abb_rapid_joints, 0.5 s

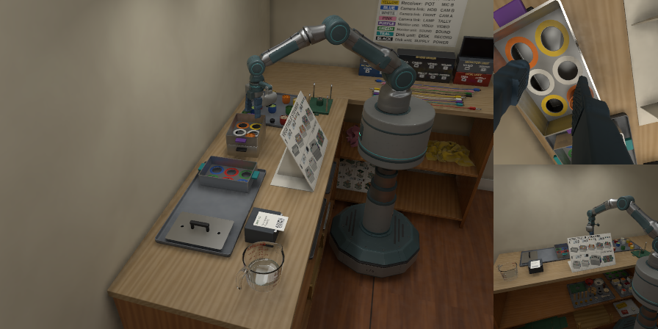R joints -25 49 68 0 64 -30, 655 290 173, 0 0 -100, -82 58 0, 58. Torso joints 252. Base. Camera 154 1964 1116, 26 -77 -58, -95 -30 -3
MoveAbsJ [-24.8,48.8,67.6,0.2,63.6,-30.0], vmax, fine, tool0;
g_MoveTo 58.3;
Set_torso [251.6];
Set_base [0.0,0.0,0.0];

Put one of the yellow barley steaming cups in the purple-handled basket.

MoveAbsJ [-14.3,44.7,77.9,0.3,57.6,-45.6], vmax, fine, tool0;
